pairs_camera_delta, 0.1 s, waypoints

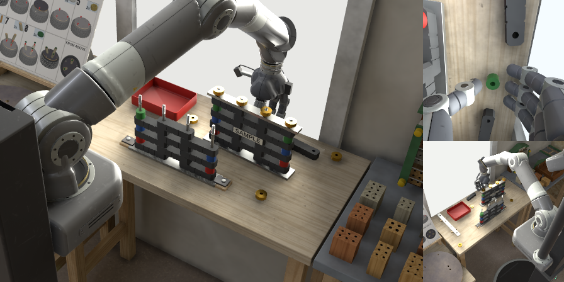R 146 -54 1809, -6 77 63, 49 -53 69, 37, tips 0 -31 176, 30 29 178, 0 29 178, -30 30 178. Base. Camera 1975, 6 -77 -63

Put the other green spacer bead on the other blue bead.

position x=-1 y=+10 z=+8 rotation rx=+0.5 ry=+0.7 rz=+0.1 grip=+1 thumb thumb_x=+0 thumb_y=+0 thumb_z=+0 index index_x=+0 index_y=+0 index_z=+0 middle middle_x=+0 middle_y=+1 middle_z=+0 ring ring_x=+0 ring_y=+0 ring_z=+0 | base forward=+0 left=+0 turn_left=+0.0
